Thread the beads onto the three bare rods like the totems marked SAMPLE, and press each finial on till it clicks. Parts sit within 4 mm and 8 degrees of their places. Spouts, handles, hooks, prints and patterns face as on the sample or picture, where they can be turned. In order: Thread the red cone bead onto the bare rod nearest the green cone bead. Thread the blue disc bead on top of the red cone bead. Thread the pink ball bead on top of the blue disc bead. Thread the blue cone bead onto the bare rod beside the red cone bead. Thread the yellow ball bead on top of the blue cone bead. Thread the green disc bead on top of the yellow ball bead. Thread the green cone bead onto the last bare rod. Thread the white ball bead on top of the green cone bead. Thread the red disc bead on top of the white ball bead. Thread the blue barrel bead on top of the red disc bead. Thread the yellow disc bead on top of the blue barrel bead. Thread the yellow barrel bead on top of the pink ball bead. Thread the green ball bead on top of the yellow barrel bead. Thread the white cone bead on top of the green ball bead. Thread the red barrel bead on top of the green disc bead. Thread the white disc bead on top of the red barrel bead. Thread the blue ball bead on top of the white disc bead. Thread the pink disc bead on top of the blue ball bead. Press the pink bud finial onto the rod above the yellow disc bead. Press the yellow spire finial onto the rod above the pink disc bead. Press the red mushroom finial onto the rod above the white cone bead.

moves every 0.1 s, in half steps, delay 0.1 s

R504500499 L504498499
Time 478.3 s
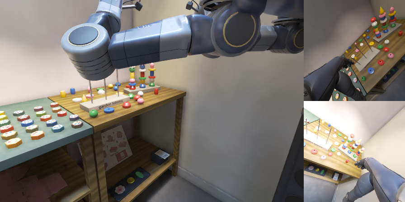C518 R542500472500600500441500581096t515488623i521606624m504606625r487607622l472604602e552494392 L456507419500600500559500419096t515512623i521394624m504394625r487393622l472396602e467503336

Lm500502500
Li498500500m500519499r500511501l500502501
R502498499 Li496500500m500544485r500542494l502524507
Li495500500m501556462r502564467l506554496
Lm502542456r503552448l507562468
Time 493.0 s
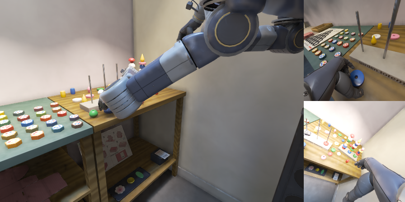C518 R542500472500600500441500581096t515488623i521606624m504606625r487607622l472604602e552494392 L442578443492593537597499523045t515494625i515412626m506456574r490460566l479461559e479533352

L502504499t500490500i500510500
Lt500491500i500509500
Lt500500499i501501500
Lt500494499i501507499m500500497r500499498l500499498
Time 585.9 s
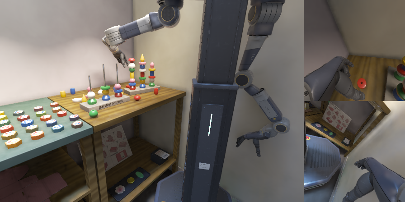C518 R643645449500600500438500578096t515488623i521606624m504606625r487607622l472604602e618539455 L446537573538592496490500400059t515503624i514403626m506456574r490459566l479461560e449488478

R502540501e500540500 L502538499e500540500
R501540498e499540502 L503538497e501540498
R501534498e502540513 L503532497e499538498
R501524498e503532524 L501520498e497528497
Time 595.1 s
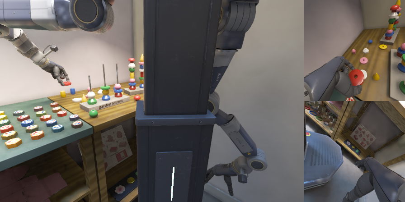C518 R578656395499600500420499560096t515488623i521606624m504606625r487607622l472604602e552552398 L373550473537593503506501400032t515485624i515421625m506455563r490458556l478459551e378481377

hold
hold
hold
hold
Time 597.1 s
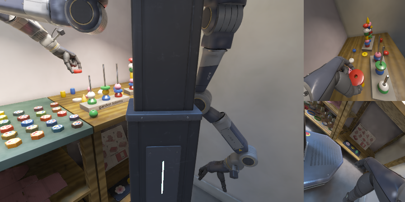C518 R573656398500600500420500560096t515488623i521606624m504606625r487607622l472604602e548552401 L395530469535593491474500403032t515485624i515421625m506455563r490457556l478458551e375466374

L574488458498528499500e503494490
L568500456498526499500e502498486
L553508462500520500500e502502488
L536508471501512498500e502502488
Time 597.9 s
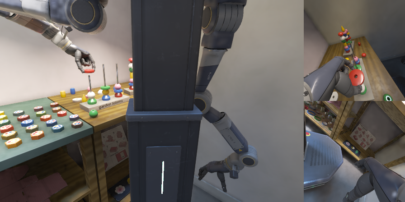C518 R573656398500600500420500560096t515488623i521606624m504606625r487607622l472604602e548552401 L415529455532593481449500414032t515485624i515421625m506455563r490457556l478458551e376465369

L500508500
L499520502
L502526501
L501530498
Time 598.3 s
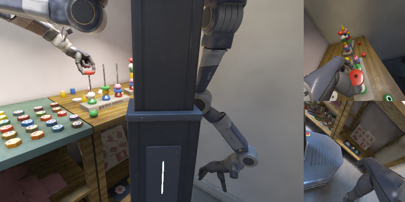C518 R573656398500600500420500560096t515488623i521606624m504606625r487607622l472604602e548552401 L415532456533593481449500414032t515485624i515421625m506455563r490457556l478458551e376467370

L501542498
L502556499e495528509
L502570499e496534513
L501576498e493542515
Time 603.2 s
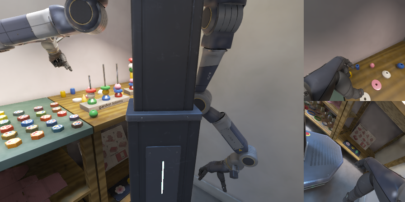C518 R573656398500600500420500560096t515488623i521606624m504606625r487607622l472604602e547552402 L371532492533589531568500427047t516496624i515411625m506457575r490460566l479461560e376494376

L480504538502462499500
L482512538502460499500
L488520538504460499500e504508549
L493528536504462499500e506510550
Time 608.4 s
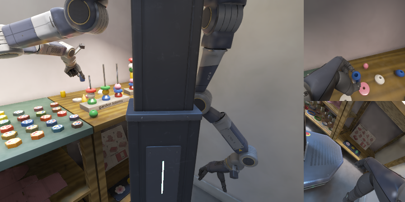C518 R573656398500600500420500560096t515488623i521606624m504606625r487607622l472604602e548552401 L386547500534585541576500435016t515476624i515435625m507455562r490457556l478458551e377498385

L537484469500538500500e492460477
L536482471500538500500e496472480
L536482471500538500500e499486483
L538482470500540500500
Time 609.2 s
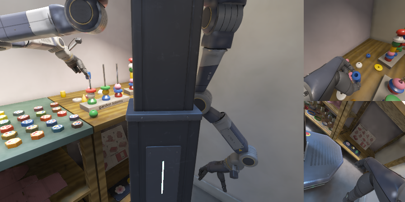C518 R573656398500600500420500560096t515488623i521606624m504606625r487607622l472604602e548552401 L402540487550585515528501404016t515476624i515435625m507455562r490457556l478458551e376492376

L536478465500540500500
L534476464500538500500t500486497e500500500
L533474462498538499500
L529470459498538499500
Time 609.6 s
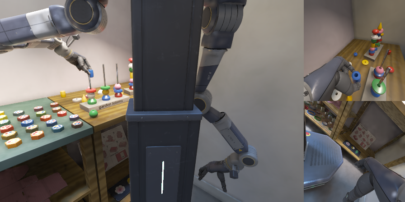C518 R573656398500600500420500560096t515488623i521606624m504606625r487607622l472604602e548552401 L409535478553585500499501400016t515476624i515435625m507455562r490457556l478458551e377495375

L527468458500538500500
L525468453500538500500
L522466450500538500500
L516468446500536500500e497486495
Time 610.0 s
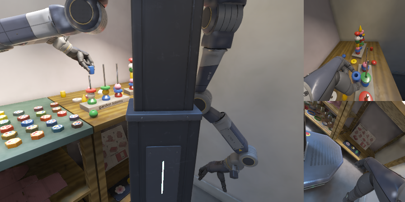C518 R573656398500600500420500560096t515488623i521606624m504606625r487607622l472604602e548552401 L414528468550585485471500404016t514476624i515435625m507455562r490457556l478458551e376494375

L513476445498532499500e498486493
L506490454498526499500e500498492
L500502466500518500500e502504494
L500504481e501502496
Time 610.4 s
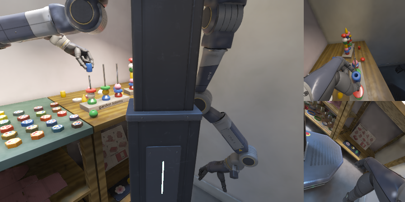C518 R573656398500600500420500560096t515488623i521606624m504606625r487607622l472604602e548552401 L416525458546585474450500413016t514476624i515435625m507455562r490457556l478458551e376493373

hold
hold
hold
L502508501500500500500
L502518501501500498500
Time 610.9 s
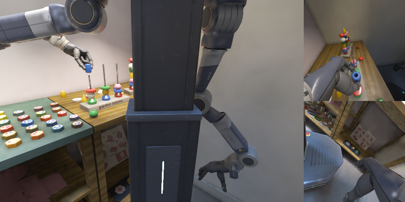C518 R573656398500600500420500560096t515488623i521606624m504606625r487607622l472604602e548552401 L415525456545585473449500414016t514476624i515435625m507455562r490457556l478458551e376493373

L502524501
L502526499
L503534497
L503544497e505516497
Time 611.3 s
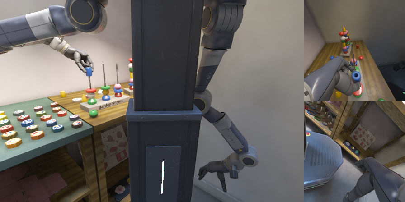C518 R573656398500600500420500560096t515488623i521606624m504606625r487607622l472604602e548552401 L415530457546584473449501414016t514476624i515435625m507455562r490457556l478458551e377496373

L502556499
L501564498
L501552498
L501534498
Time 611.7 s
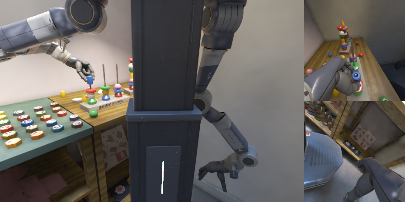C518 R573656398500600500420500560096t515488623i521606624m504606625r487607622l472604602e548552401 L416543457546584473449501414016t514476624i515435625m507455562r490457556l478458551e379502373

L502516499
hold
hold
hold
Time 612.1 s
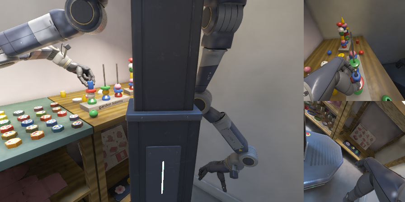C518 R573656398500600500420500560096t515488623i521606624m504606625r487607622l472604602e548552401 L416548457546584473449501414016t514476624i515435625m507455562r490457556l478458551e380505373

Lt501493499i501507499
L501500496t500499500i500500501
Lt500501500i500499500
L501498498t500503500i500498499
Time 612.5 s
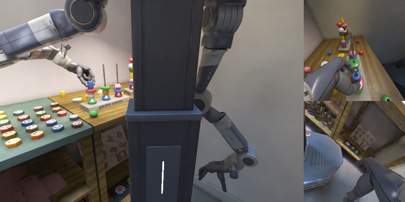C518 R573656398500600500420500560096t515488623i521606624m504606625r487607622l472604602e548552401 L415548457546585473449501414017t514477624i515434626m507455562r490457556l478458551e380505373

L487494502t500504500i500497499
L472490508t500508500i500490500m500501503r500501502l500501501e492486512
L472494523t500515500i500483500m500501506r500504503l501503503e492488527
L482498538t501521500i500477500m499500507r500501505l500501504e493494542
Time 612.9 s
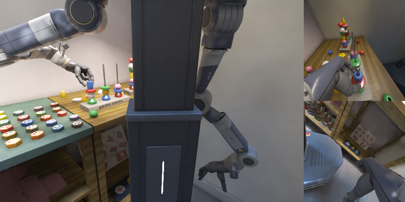C518 R573656398500600500420500560096t515488623i521606624m504606625r487607622l472604602e548552401 L412547458546584473449501414024t514481624i515430625m507455563r490457556l478458551e379504374

L498506562t501519500i500479500m499500506r500501504l501501503e495498563
L513514581t501511500m500500505r500500507l501501506e498500581
L524520593501498502500m500501504r500501505e504500589
L531522597503496503500t500501500r500500504e513504588
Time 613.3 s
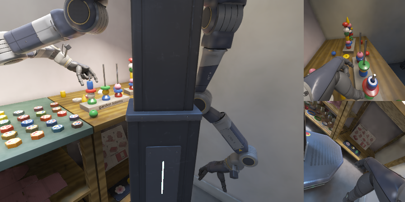C518 R573656398500600500420500560096t515488623i521606624m504606625r487607622l472604602e548552401 L411548471546584473449501414058t515503624i515404625m506456571r490459562l479461556e378503387

L535524597505490506500m500500502e517506581
L540526594505486510500m500500501r500500501e520504571
L545530591505482512500e522504565
L549534586507482512500e525504562
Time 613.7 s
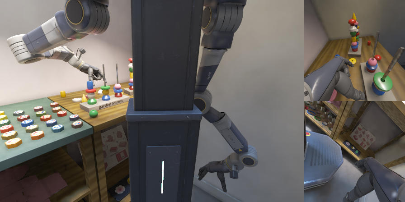C518 R573656398500600500420500560096t515488623i521606624m504606625r487607622l472604602e548552401 L418554493544587477454500411060t515504624i515403625m506456574r490460566l479461559e382503405

L555538581507482512500e528506559
L558542576505482512500e534508559
L561548567505482510500e537510557
L560546556503486509500
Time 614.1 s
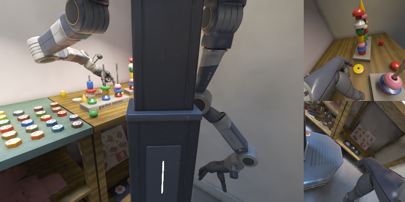C518 R573656398500600500420500560096t515488623i521606624m504606625r487607622l472604602e548552401 L430563511539591485465500406060t515504624i515403625m506456574r490460566l479461559e389505419

L548538540502490507500
L532526524
L515512511
hold
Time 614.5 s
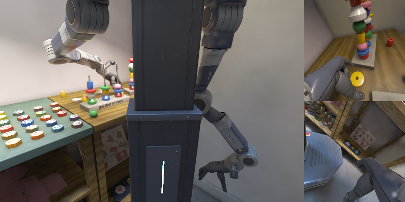C518 R573656398500600500420500560096t515488623i521606624m504606625r487607622l472604602e548552401 L440571521536593489472499404060t515504624i515403625m506456574r490460566l479461559e396507428

hold
hold
L501500498
L501502498t500496500i500504500
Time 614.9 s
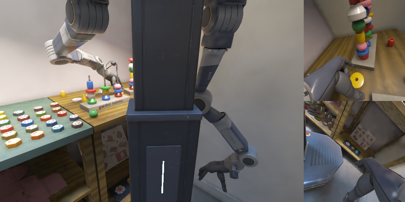C518 R573656398500600500420500560096t515488623i521606624m504606625r487607622l472604602e548552401 L440572522536593489472500404060t515504624i515403625m506456574r490460566l479461559e396507429

R500500500 L500516500502500501500t500488500i500512500
L498532501t500488500
L498532501t500489500i500511500
L498522499t500489500i500511500
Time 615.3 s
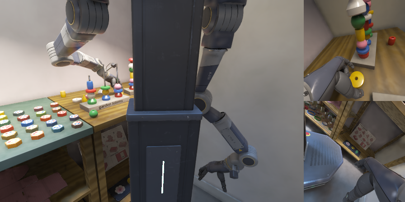C518 R573656398500600500420500560096t515488623i521606624m504606625r487607622l472604602e548552401 L440576522536593490472500404045t515494625i515413626m506456574r490460566l479461559e398509429

L501510498t500489500i500511500
L501504496t500498500i500502500
Lt501493499i501507499m500500498r500500498l500499499
Lt501487498i502514498m500500497r500500497l500500497
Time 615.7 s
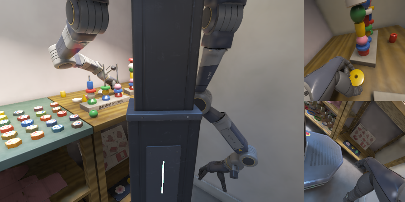C518 R573656398500600500420500560096t515488623i521606624m504606625r487607622l472604602e548552401 L440579522536593490472501404034t515487625i514419626m506456574r490460566l479461559e400511429

Lt501485498i502517498m500500497l501500497
Lt501482497i502518497m500500497r500500497l501499497
L502496499t501481497m500500497r500500497l501499498
L502482499m500500497l500500498
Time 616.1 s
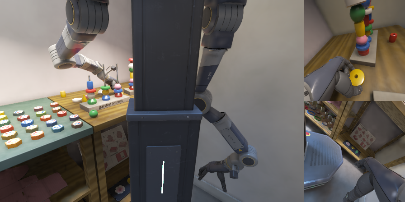C518 R573656398500600500420500560096t515488623i521606624m504606625r487607622l472604602e548552401 L440579522536593490472500404033t515486624i515421625m506456570r490460562l479460556e400511429

L501464496m500500497r500500497l500500498e484478499
L495440490502506501500e475466494
L491422483500512500500i501518497m500500497r500499497l500499498e472462489
L479416466500520500500e468464482
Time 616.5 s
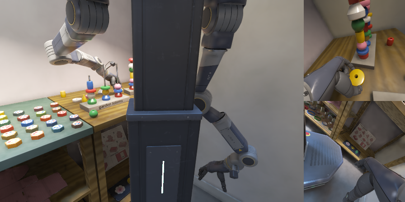C518 R573656399500600500420500560096t515488623i521606624m504606625r487607622l472604602e548552401 L439570521535593490469501405032t515486624i515421625m506456567r490460559l479460553e396507428

L469420451500526500500m500500497r500499498l500499498e466468475
L462424440500530500500e466472467
L459428435498532499500e471474466
L457432428498532499500m500499499r499499499l500499499e473476467
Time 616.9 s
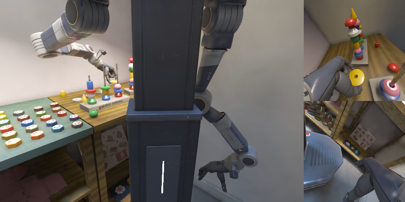C518 R573656398500600500420500560096t515488623i521606624m504606625r487607622l472604602e548552401 L432553510532593483452501413032t515486624i514421625m506456564r490459557l478459551e388500422

L458436425499532498500e473474465
L459442421498532499500e475476459
L461444417500528500500e475478453
L464448414500518500500e474484440
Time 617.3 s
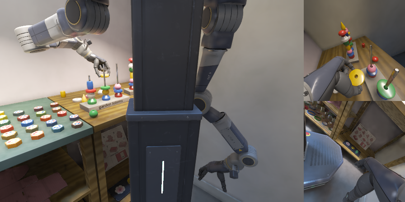C518 R573656398500600500420500560096t515488623i521606624m504606625r487607622l472604602e548552401 L422540493527593475433500426033t515486624i514421625m506455563r490458556l478458551e382494413

L465454408498510499500e475486430
L470460405e478488420
L477466403e483490411
L491476407e491496414
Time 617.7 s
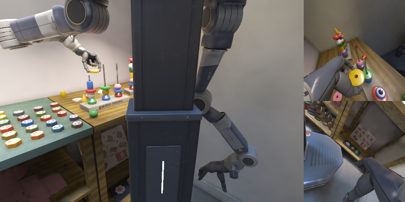C518 R573656398500600500420500560096t515488623i521606624m504606625r487607622l472604602e548552401 L415531474526593474428500430033t515486624i514421625m506455563r490458556l478458551e376491397

L502486417e497502420
L509494436e501504442
L512500455e503506463
L509500478e502504480
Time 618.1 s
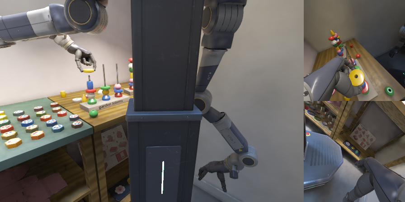C518 R573656398500600500420500560096t515488623i521606624m504606625r487607622l472604602e548552401 L415528457526593474428500430033t515486624i514421625m506455563r490458556l478458551e375491380

Lt500482497i503518497r500499499e501502496
L502498499
hold
L502500499
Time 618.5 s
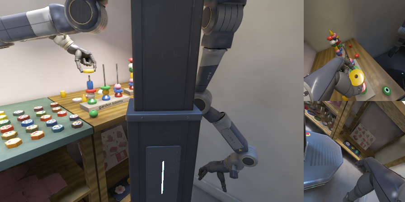C518 R573656398500600500420500560096t515488623i521606624m504606625r487607622l472604602e548552401 L415529456526593473428500430033t514486624i516421625m506455563r490457556l478458551e376492378

L502508499
L502516501
L501520502
L502522501
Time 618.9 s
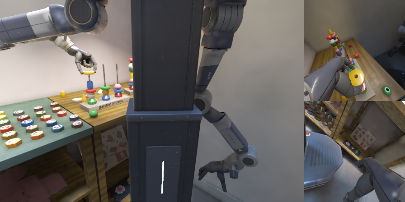C518 R573656398500600500420500560096t515488623i521606624m504606625r487607622l472604602e548552401 L415531456526593473428500430033t514486624i516421625m506455563r490457556l478458550e376493378

L502526499e502510499
L501530498t502482498i501518497e502510499
L501528498e502512499
L503524497e503512497
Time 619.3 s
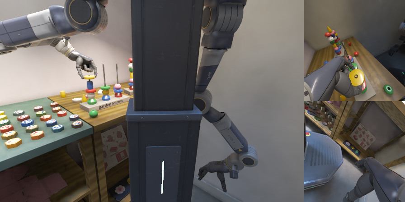C518 R573656398500600500420500560096t515488623i521606624m504606625r487607622l472604602e548552401 L415538456526593473428500431033t514486624i515421625m506455563r490457556l478458550e376496378

L502512499
hold
hold
L501502498t502486498i501513498
Lt500495500i500505500
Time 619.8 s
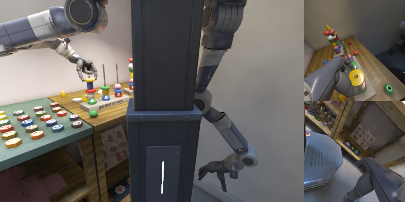C518 R573656398500600500420500560096t515488623i521606624m504606625r487607622l472604602e548552401 L415540456526593473428500430033t515486624i515421625m506455563r490457556l478458550e377497378

Lt500501500i500499500
L501502498t499502500i500498500
L490502505500496500500t499503500i500497500
L476500516500488500500t499504500i500496500
